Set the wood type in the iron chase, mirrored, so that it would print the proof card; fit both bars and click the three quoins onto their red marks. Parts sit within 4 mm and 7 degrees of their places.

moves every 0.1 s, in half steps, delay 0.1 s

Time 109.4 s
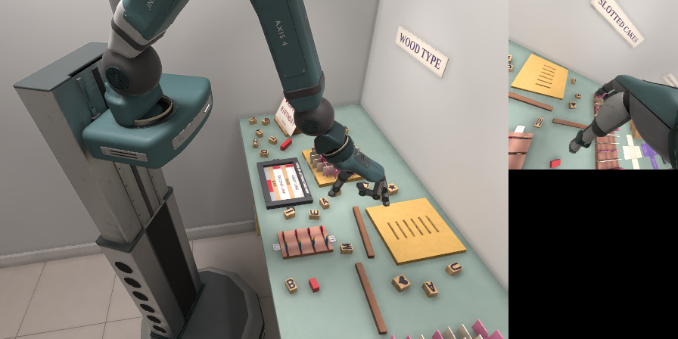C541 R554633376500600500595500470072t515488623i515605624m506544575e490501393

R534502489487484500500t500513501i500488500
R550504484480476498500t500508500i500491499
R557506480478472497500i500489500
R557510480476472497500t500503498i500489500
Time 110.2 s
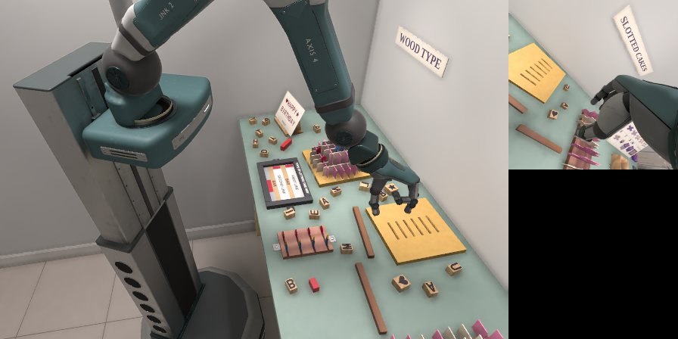C541 R573636369506596473600494503034t515511624i515576625m506544575e499510391

R554558479474476498500t500502500i500499500
R550574480476478497500t501509499i501491499
R539588485480482498500t500499501i499506501m500500501
R527590491487488498500
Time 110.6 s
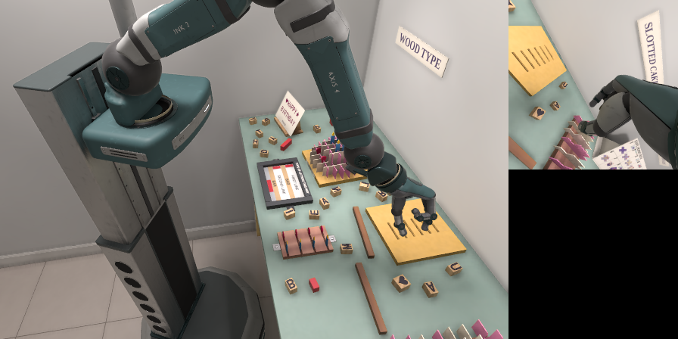C541 R585648363513590458598496522022t515520624i516570625m506544574e508525388

R511570496493494498500t499496500
R504546499
R500522500
hold
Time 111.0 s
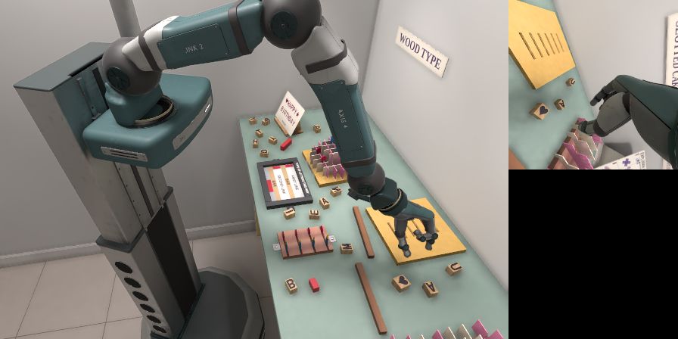C541 R589662362516587453596497527025t515519624i515574626m506543575e514539387

hold
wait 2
R500502500
R500514500e500514500
R500530500e500530500
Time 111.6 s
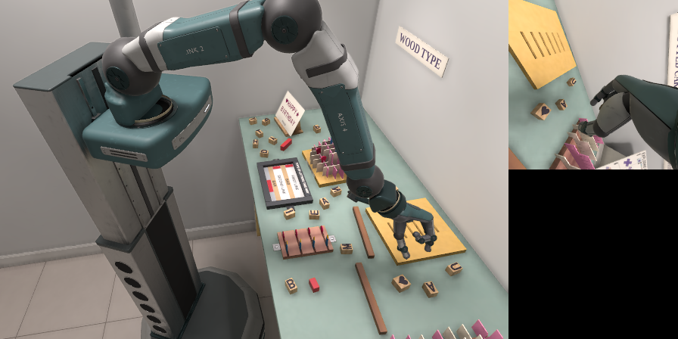C541 R589664362516587453596496527026t515518624i515575626m506543575e514540387

R500544500e500542500
R500552500e502550499
R500552500e502550499
R500544500e500544500
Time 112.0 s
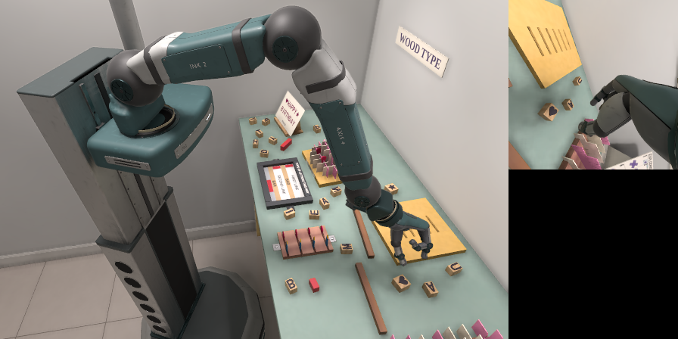C541 R589672362516587453596497527026t515518624i515575626m506543575e514548387

R500540500e500542500
R500542500e500542500
R500540500e500540500
R500540500e500540500
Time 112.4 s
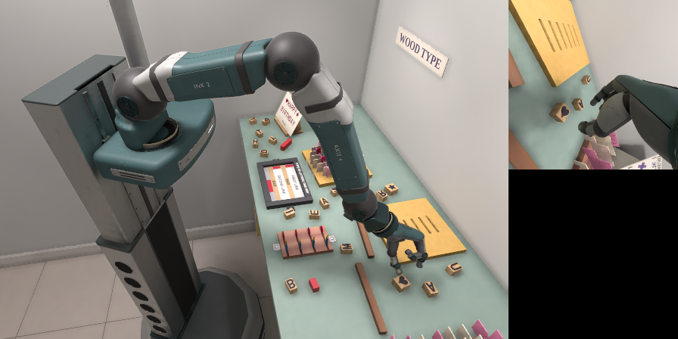C541 R589683362517587453596496527026t515518624i515575626m506543575e515558387

R500538500e500540500
R500534500e498534501
R498520501e496522501
hold
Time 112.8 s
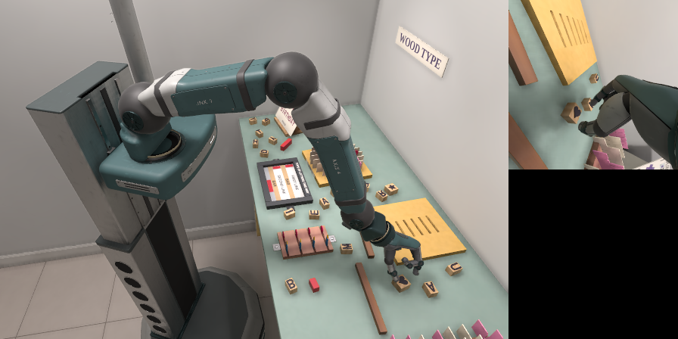C541 R589691362516587453596496527026t515518624i515575626m506543575e515566387

R500500500
hold
hold
hold
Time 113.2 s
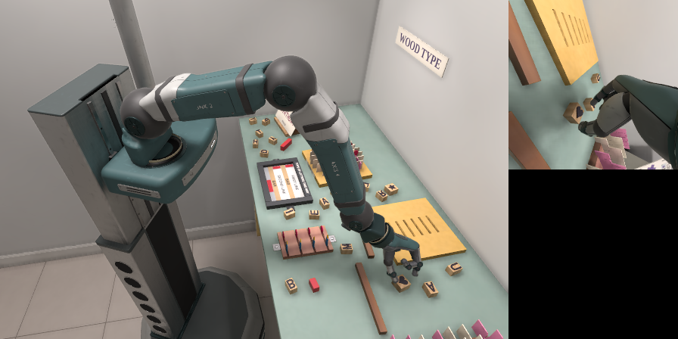C541 R589692362517587453596496527026t515518624i515575626m506543575e514567387

R497508499496496499500
R496516499493494498500
R496526499493494498500
R498532501t500505500i500495499
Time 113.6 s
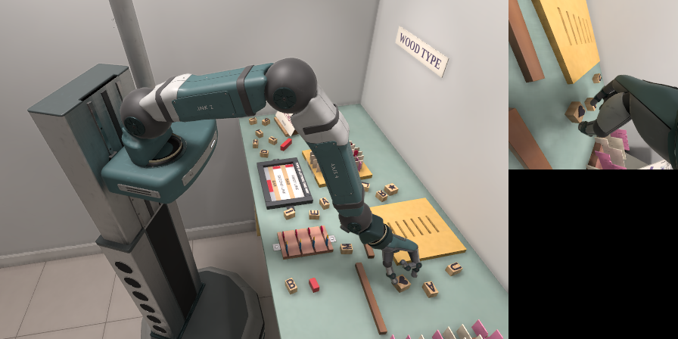C541 R589693362518585451595497530026t515518624i515575626m506543575e515569387

R500526500
R500516500t500505500i500496500
R500506500i500497500m500500499
Ri500499500
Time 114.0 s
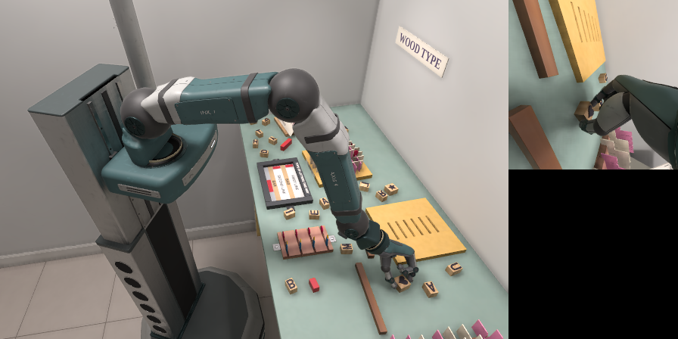C541 R589698362519585450595497531020t515522624i515571625m506543575e516573386

R500504500t501506499i501494499
Rt501513497i502487497m500500497
R499502498504504501500t501517496i502483496
R501500497511510503500t501514496i501486496m500500497
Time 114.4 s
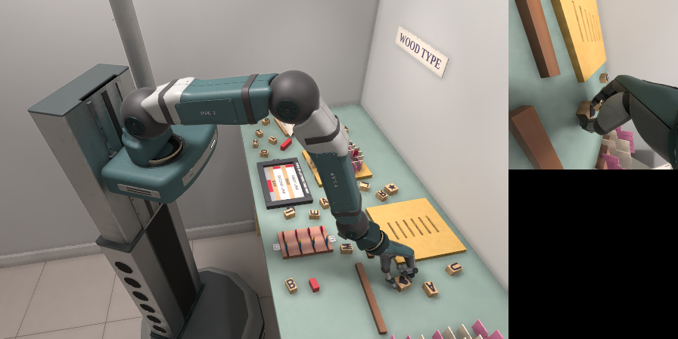C541 R589699362519585450595497531016t515525624i516568625m506543573e516574386

R501500497518516505500t501512497i501488497m500500497
R503500497523520505500t501508498i501492498m500500497
R503500495525524505500t501506499i501494499m500500497
R503500495524526503500t501504499i500496499m500500497
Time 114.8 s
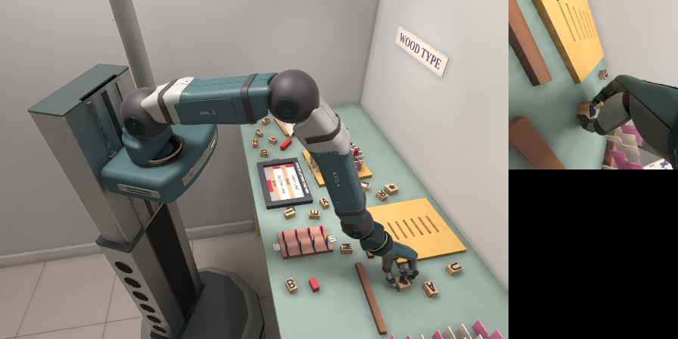C541 R589699362512590459598496520015t515526624i515567625m506544569e515573386

R501500496523526501500t501503500i500497500
R501500496523526501500t501502500i500498500m500501499
R501500496521526500500t501501500m500500501
R501500496521526500500i501498499m500500503
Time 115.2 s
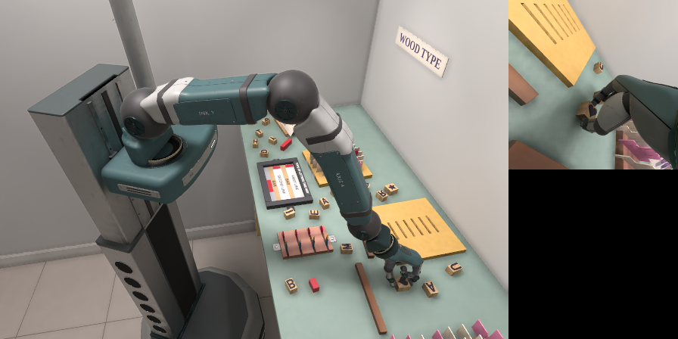C541 R589699361504597474600496500017t515525624i515569625m506544566e515573384

R501500496522526497500i500499499m500500503
R501500496520526496500t500501500i500499500m500500503
R501500496518522496500t500503500i500498500
R499500498514518498500t501506499i501493499
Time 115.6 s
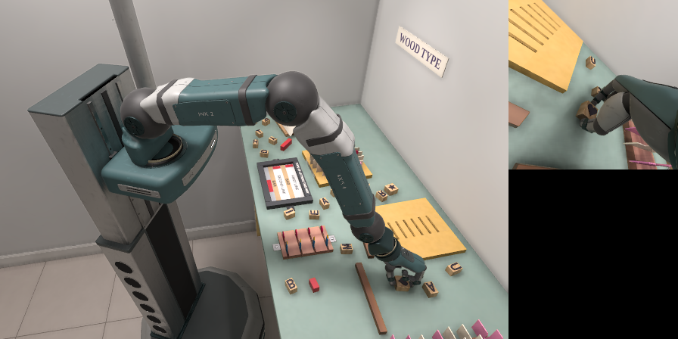C541 R589699361502599489598496481017t515524624i515569625m506544569e515573383

R499500498508510498500t501508498i501492498m500500497
Rt501505499i501494499
Rt500504499i500495499m500500497
R500500500500500500500t500505499
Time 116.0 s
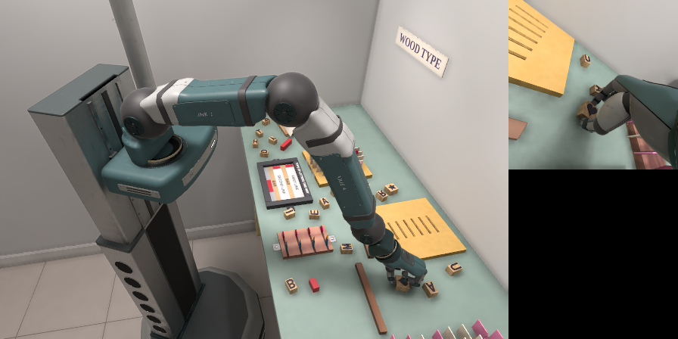C541 R589699361503600495596496472016t516525624i515568625m506544567e515573383

Rt500511498i501489497
Rt501518496i503483495m500501499
Ri503482495m500501498
R500498500m500501498
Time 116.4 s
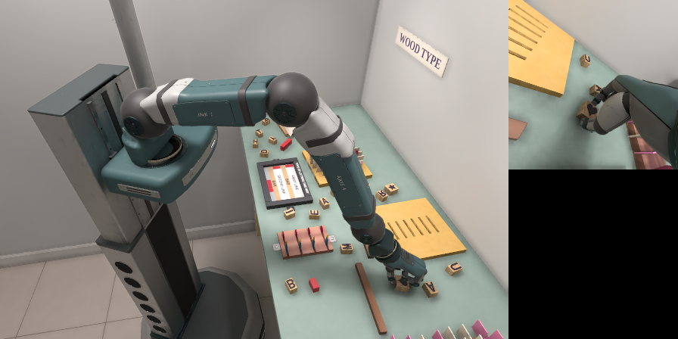C541 R589699361503600495596496472015t515526624i515568625m506544566e515573383

R500488500t501517495m500501498
R500476500
R500454500
R500436500
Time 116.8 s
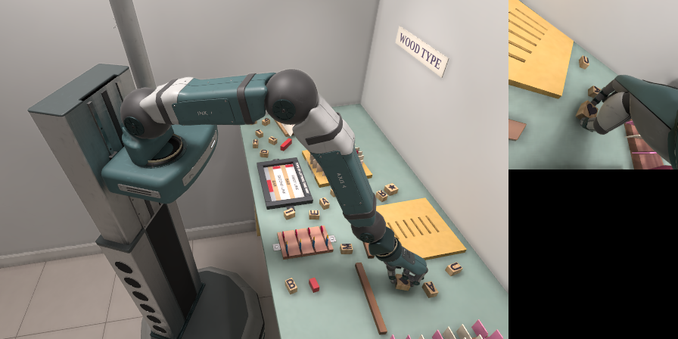C541 R589697361503600495596496472015t515526624i516567625m506545564e514571383

R500422500
R500424500
R500438500
R500454500
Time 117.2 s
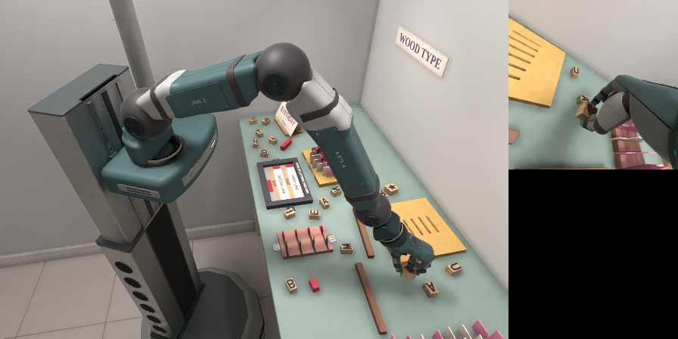C541 R589684361503600495596496472015t515526624i515567625m506545563e510559384

R500474500
hold
hold
hold
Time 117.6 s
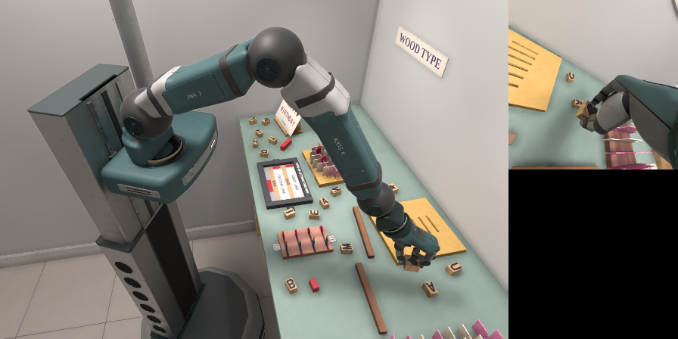C541 R589676361503600495596496472015t515526624i515567625m506545563e508554385

B496500500
B485500499
B469500499
B455500498
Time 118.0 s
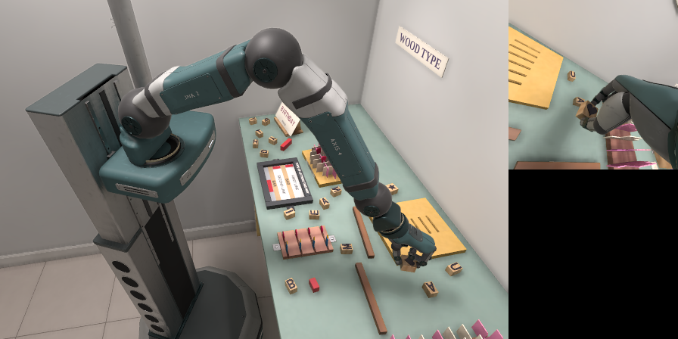C541 R587676361503600496596496472015t515526624i515567625m506545563e506554386

B447500498
B444500498
B448500498
B456500498
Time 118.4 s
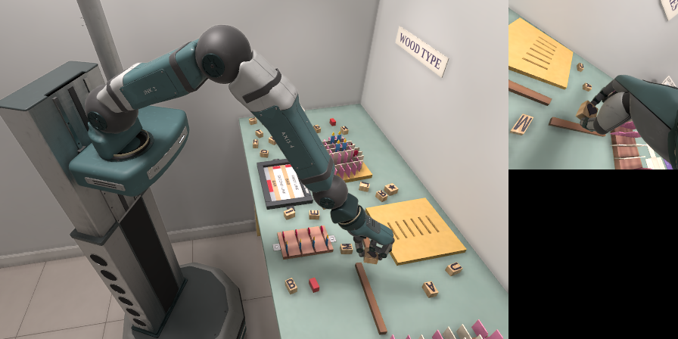C541 R563676368503600495596496471015t515526624i515567625m506545563e485554392

B469500499
B485500500
B493500506
B490500519
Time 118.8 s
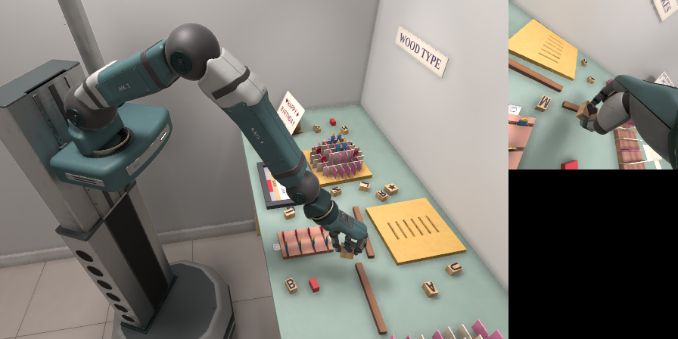C541 R552675371503600495596496471015t515526624i515567625m506545563e472554396

B481499536
R493494504 B472499551
R495496505 B464498561
B460498568
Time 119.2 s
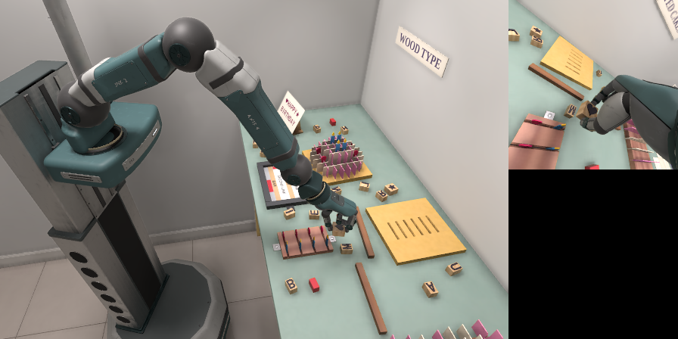C541 R549676393503600496598496482015t515526624i515567625m506545563e467554406

R500498500 B459497571
B459497570
B461498566
B467498556
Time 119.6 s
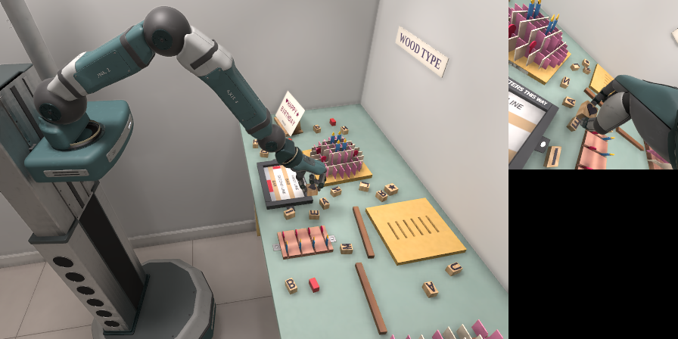C541 R535676433504600497600496504015t515526624i515567625m506545563e453554427

B474499546
B482499531
R502502498 B491500515
R502502496
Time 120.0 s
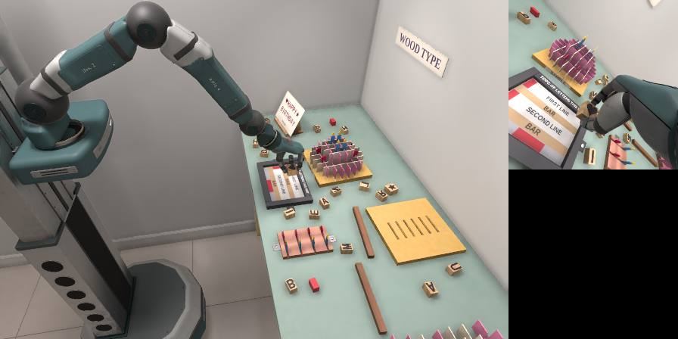C541 R523675453505600497599496516015t515526624i515567625m506545563e440554439

hold
hold
hold
hold
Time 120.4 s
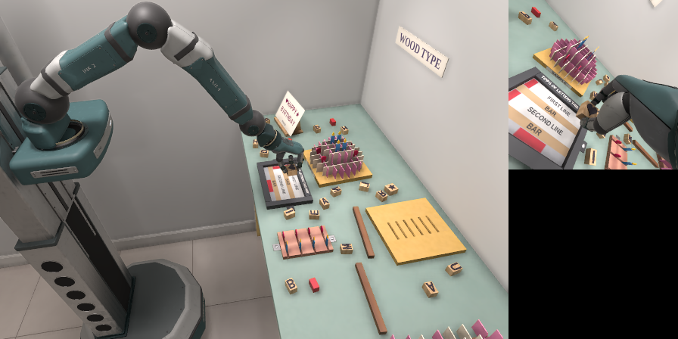C541 R523676452505600497599496515015t515526624i515567625m506545563e440554440

hold
R506508497
R511520495
R511540495
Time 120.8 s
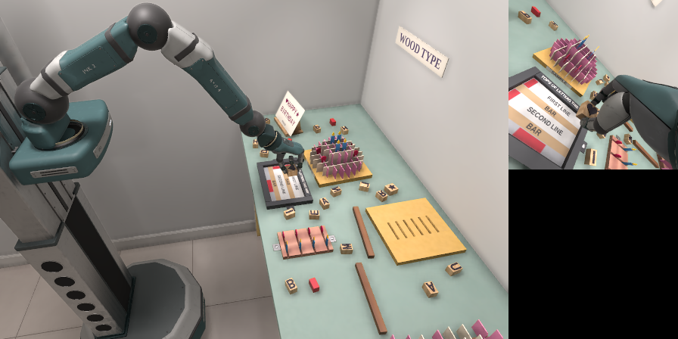C541 R524677452505600497599496515015t515526624i515567625m506545563e440555440

R509554495
R504548497500500500500
R502532498
R500516500
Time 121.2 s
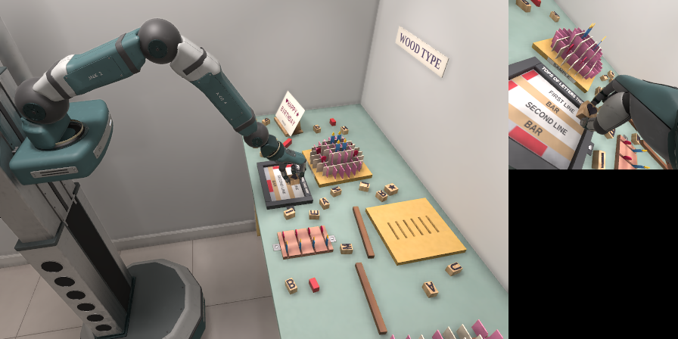C541 R526686451504600497599496515015t515526624i515567625m506545563e444563440

hold
hold
hold
R501502490502504500500
R503508480504508501500
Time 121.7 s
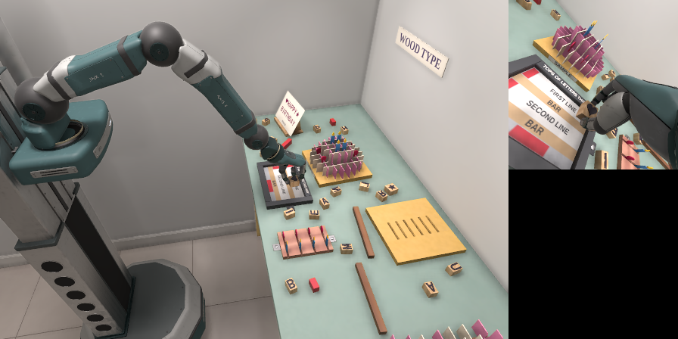C541 R526688451504600497599496515015t515526624i515567625m506545563e444565440

R505520476504510503500
R505530476504508503500
R502534484502506502500
R501530492
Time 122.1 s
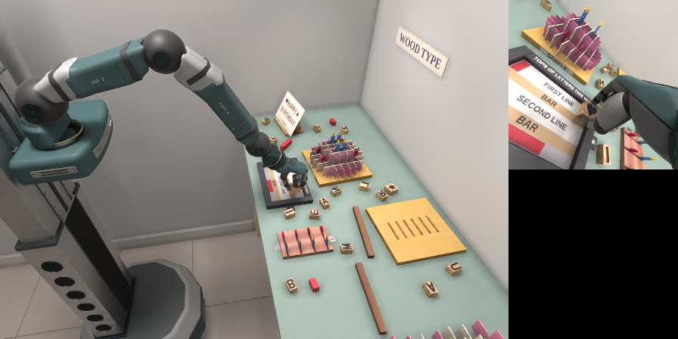C541 R527693447503600499600497508015t515526624i515567625m506545563e446568437

R498524498
R500516498
R501508496
R501504494
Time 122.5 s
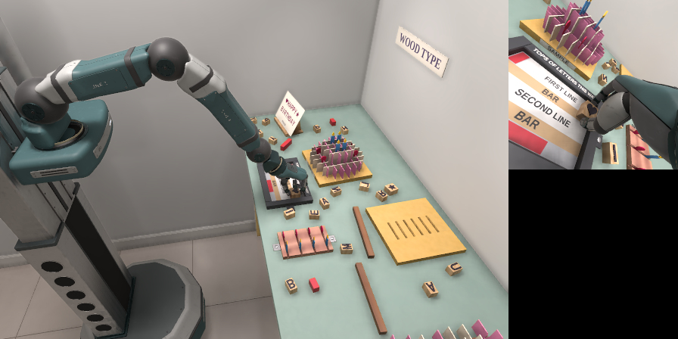C541 R527697446502600499600498508015t515526624i515567625m506545563e447573437

hold
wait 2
Rt500509498i501491498
Rt499500500i500499500
Rt500498500i500502500
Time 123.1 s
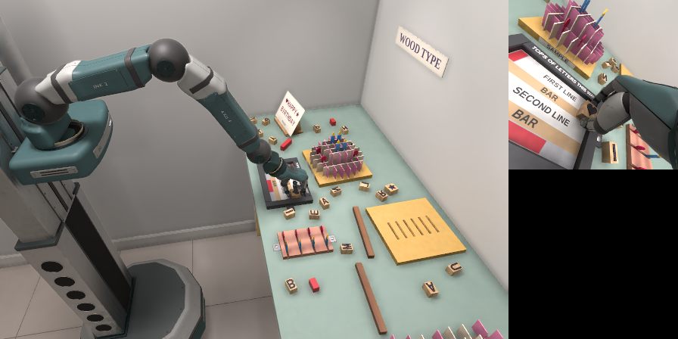C541 R527698445502600499600498508016t515526624i515568625m506545563e447573437

Rt500496500i500504500
hold
Rt500497500m500500501
Ri500501500m500499505
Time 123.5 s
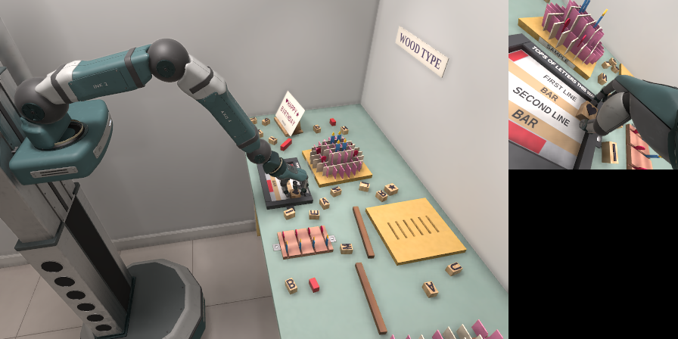C541 R527698445502600499600498508021t515522624i515571625m506545563e447573437

Ri500501500m500498507
R500492500m500499507
R500476500m500500505
R500450500m500500504
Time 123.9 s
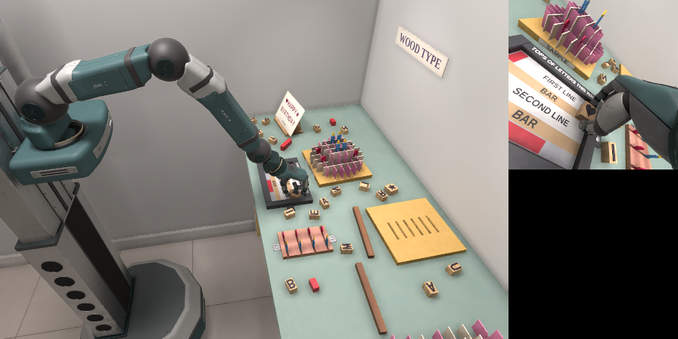C541 R527697445502600499600498508022t515521624i515573625m506543570e447573437

R500424500
R498406500
R498402500
R500414500
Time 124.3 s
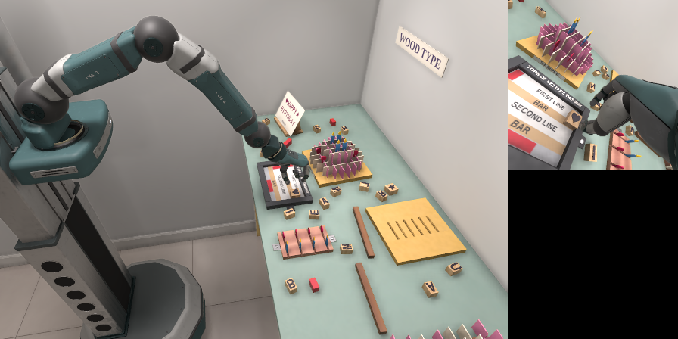C541 R526680445503600499600497508023t515521624i515573625m506543574e443561436

R502432500
R502458500
R500482500
hold
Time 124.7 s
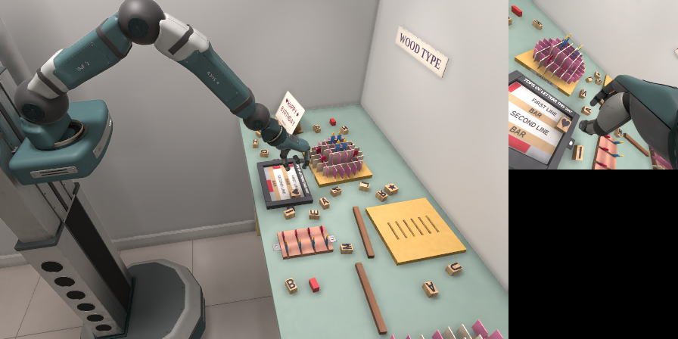C541 R527667446503600499600497508023t515521624i515573625m506543574e438550436

hold
B501500501
B508500510
B522501527
R504502503 B536501545
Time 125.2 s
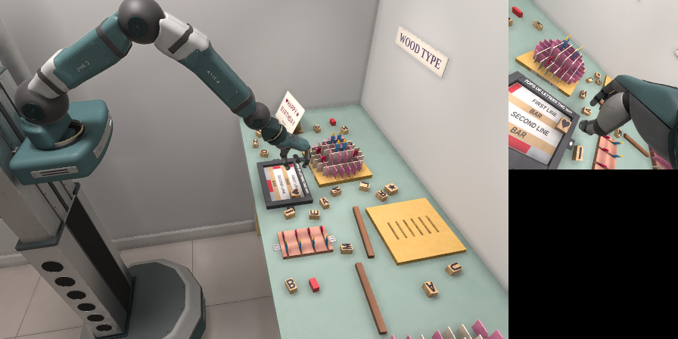C541 R527667447503600499600497509023t515521624i515573625m506543574e439550437

B547502556
R504502503 B550503560
B548503559
B539502548
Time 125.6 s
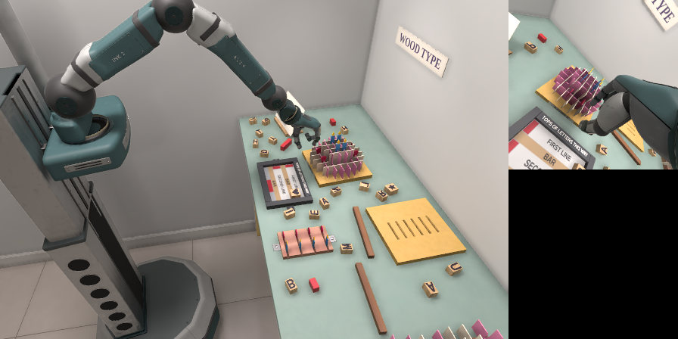C541 R539667474503600500598498522023t515521624i515573625m506543574e454550455

B527501532
R497498497 B513500514
R496498494 B511500502
B522500499
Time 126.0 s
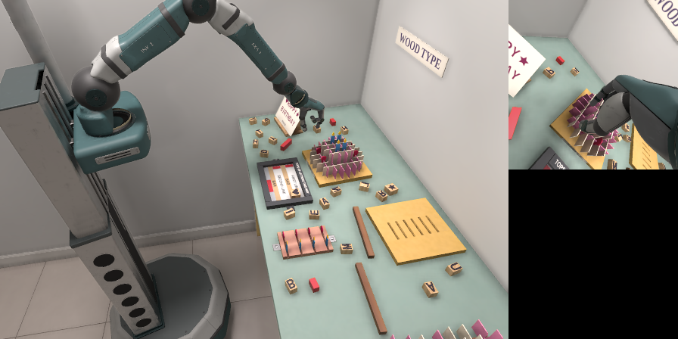C541 R547668501502600500594498534023t515521624i515573625m506543574e463550468

R504502502 B538500499
B549500499
B553500499
B548500499
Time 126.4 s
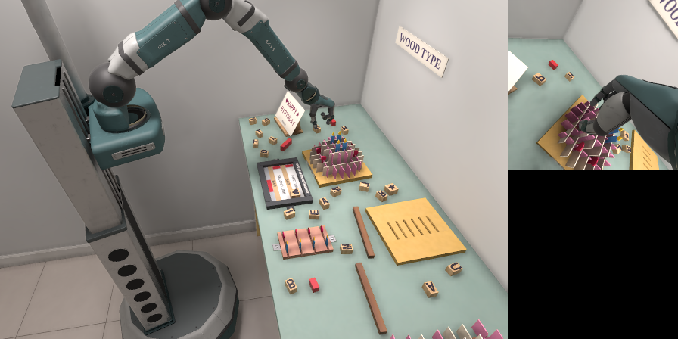C541 R559667506503600500594498534023t515521624i515573625m506543574e476550473

B538500499
B523500499
hold
hold
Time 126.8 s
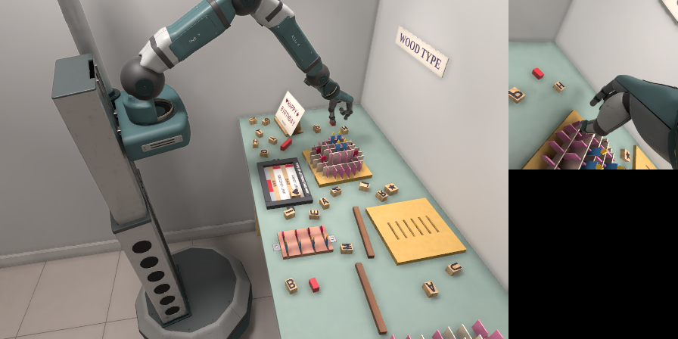C541 R575668512502600500594498534023t515521624i515573625m506543574e492550479

hold
hold
hold
hold
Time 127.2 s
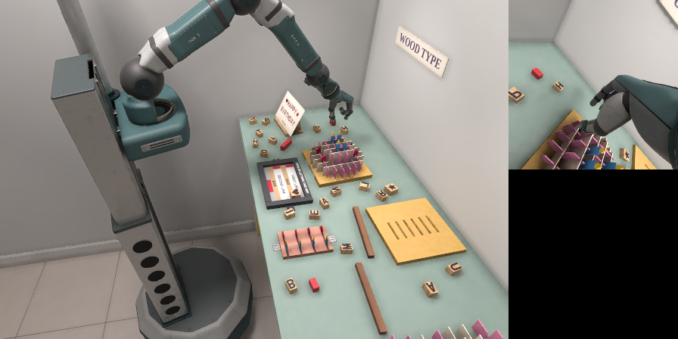C541 R575667511503600500594498533023t515521624i515573625m506543574e492550479

hold
hold
hold
hold
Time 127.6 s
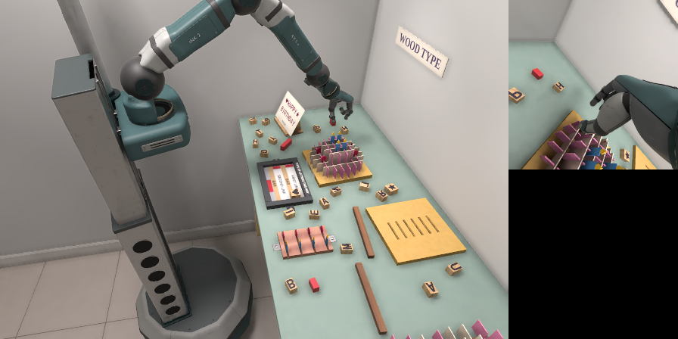C541 R575667512503600500594498534023t515521624i515573625m506543574e492550479

R508500512t500502500i500499500
R519502527502500501500t501508499i501493499m500500499
R533510551506500500500t500503500i500498500m499500500
R544520571508500501500t501508498i501492498m500500498
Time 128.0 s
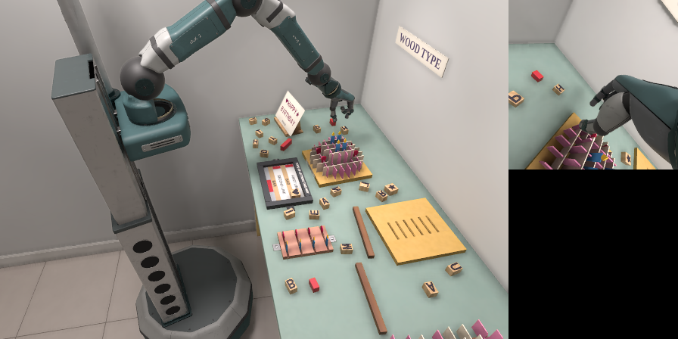C541 R577667514502600501594498534019t515523624i516571625m506543574e492552481

R545538578508500501500t500502500i500498500m500500501
R541556574506500500500t500508498i500492498m500500498
R531574556507500499500t499499501i499501501m500500501
R519582538t499495501i499504501m500500501
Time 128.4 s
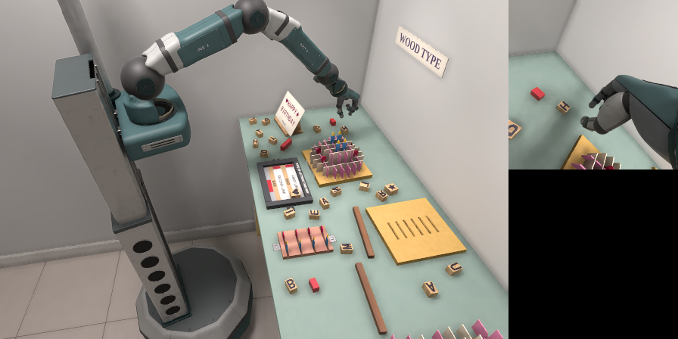C541 R586675530501600505594497533010t516529623i516565624m506543573e497567487

R509568519
R503546508
R499522502
hold
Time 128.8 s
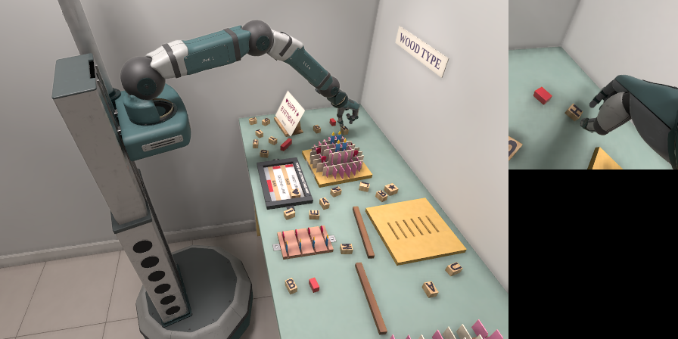C541 R589689535501600507594496533016t515525624i515569625m506543574e499583490

hold
R502504505504504502500
R504510512506508502500
R503518519507508503500
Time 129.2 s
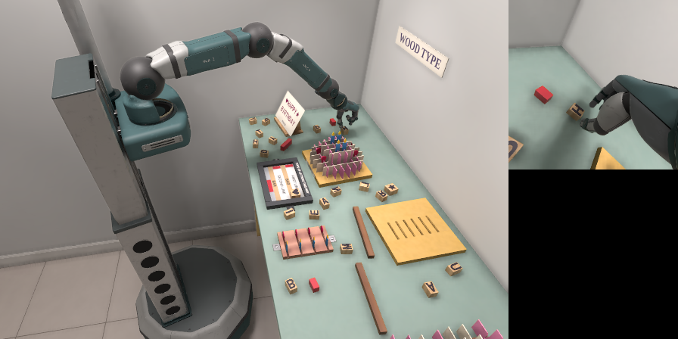C541 R589690536502600508595496532017t515525624i515569625m506543574e499584490

R502524520507508503500
R503528514506506500500
R502530505t501505500i500496500
R500524500
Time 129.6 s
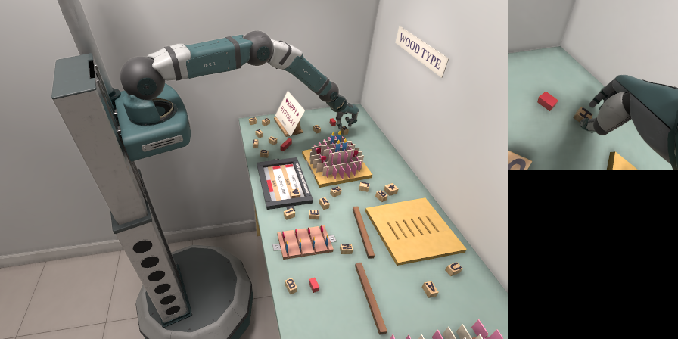C541 R589695540500599513596496527017t515525624i515569625m506543574e499591492

R500514500i500496500
R500506500500500500500t500504499i500496499
Rt500499500i499500500
Rt500506499i501494499m500500499
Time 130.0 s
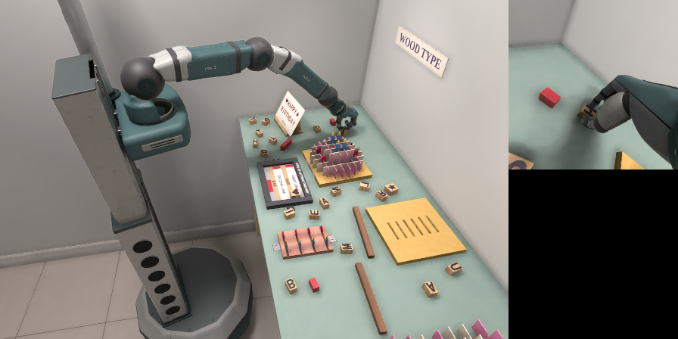C541 R589698540500599514596496527010t515530624i515565625m506543574e499594492

Rt501512497i502487497m500500497
Rt502517495i503483495
Rt501514495i502486495m500500497
Rt501510497i501490497m500500497
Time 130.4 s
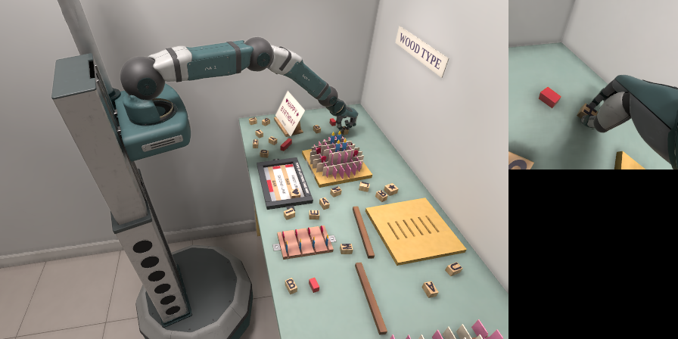C541 R589699540500599514596496527007t515531624i516562625m506543571e499594492

Rt501507498i501493498m500500497
Rt501506499i501494499m500500497
R500502500t500505499i500495499m500500497
R500504500t500504499i500496499m500500497
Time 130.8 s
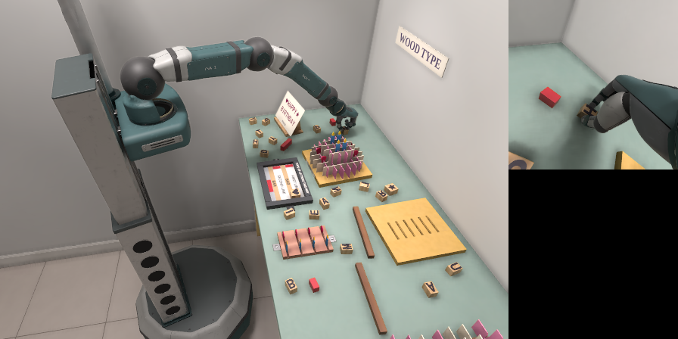C541 R589699540500599514596496527007t516531624i516563625m506543568e499594492

R500504500496494498500t500503499i500498499m500501498
R499504502490486498500t500502500m500501501
R499502502484478496500i500499500m500500503
R498500504482474492500t500504499i500497499
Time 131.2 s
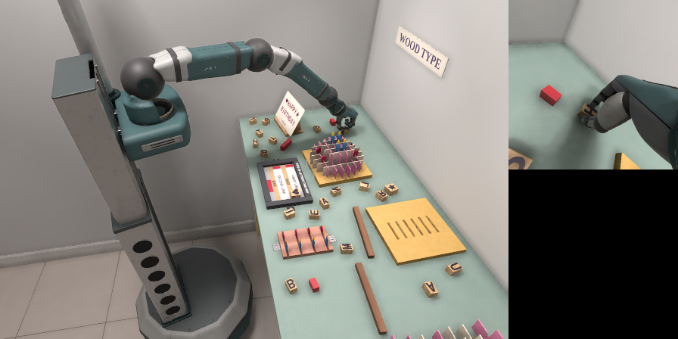C541 R589699540501599510595496531009t515530624i515563625m507544566e499595492

R498500504480470490500t501505499i501496499m500500501
R498500504479470489500t500504499
R498500504479468487500
R496500505479470487500t500504499i500495499
